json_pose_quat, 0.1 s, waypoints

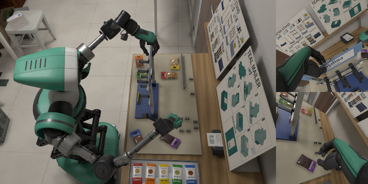R 626 -136 971, 0 1 -100, 53 85 1, 13, tips 15 33 124, 23 61 125, 6 61 125, -10 41 66, -21 39 59. L 527 151 1218, 10 -11 -99, -99 5 -10, 12, tips 14 -33 125, 23 -60 125, 6 -61 125, -10 -43 57, -22 -41 52. Base. Camera 570 -688 2079, -9 57 -82, 100 5 -7
{"right": {"position": [0.626, -0.136, 0.971], "rotation": [0.000, 0.277, 0.961, 0.004], "gripper": 0.013, "thumb": [0.015, 0.033, 0.124], "index": [0.023, 0.061, 0.125], "middle": [0.006, 0.061, 0.125], "ring": [-0.010, 0.041, 0.066], "little": [-0.021, 0.039, 0.059]}, "left": {"position": [0.527, 0.151, 1.218], "rotation": [0.002, 0.686, -0.724, 0.071], "gripper": 0.012, "thumb": [0.014, -0.033, 0.125], "index": [0.023, -0.060, 0.125], "middle": [0.006, -0.061, 0.125], "ring": [-0.010, -0.043, 0.057], "little": [-0.022, -0.041, 0.052]}, "base": [0.000, 0.000, 0.000]}

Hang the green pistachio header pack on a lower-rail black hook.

{"right": {"position": [0.625, -0.136, 0.970], "rotation": [-0.001, 0.277, 0.961, 0.003], "index": [0.023, 0.059, 0.125], "ring": [-0.010, 0.041, 0.065], "little": [-0.022, 0.039, 0.058]}, "left": {"position": [0.527, 0.151, 1.248], "gripper": 0.015, "thumb": [0.014, -0.031, 0.125], "index": [0.023, -0.062, 0.126], "middle": [0.006, -0.062, 0.125], "ring": [-0.010, -0.042, 0.060], "little": [-0.021, -0.039, 0.056]}}
